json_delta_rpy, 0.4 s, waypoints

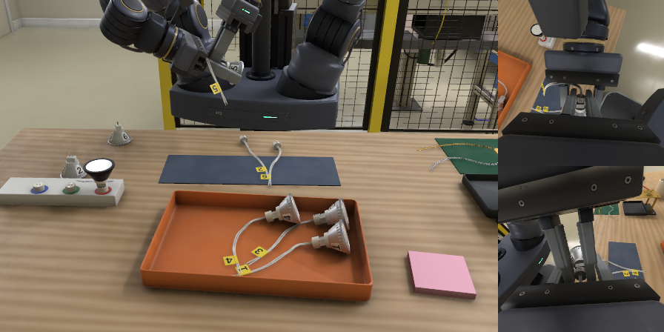R 433 15 152, -37 79 -50, 91 41 -3, 48. L 447 -16 182, 25 -43 -87, -91 -41 -6, 16. Camera 1336 219 450, -86 -16 -48, -18 98 0

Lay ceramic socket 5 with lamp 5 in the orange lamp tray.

{"right": {"position": {"x": 1.0, "y": -1.5, "z": 0.9}, "rotation": {"roll": 0.0, "pitch": 0.0, "yaw": -0.1}, "grip": 0.35}, "left": {"position": {"x": -3.1, "y": 7.3, "z": -4.3}, "rotation": {"roll": 0.2, "pitch": 0.8, "yaw": 0.8}, "grip": 0.00}}
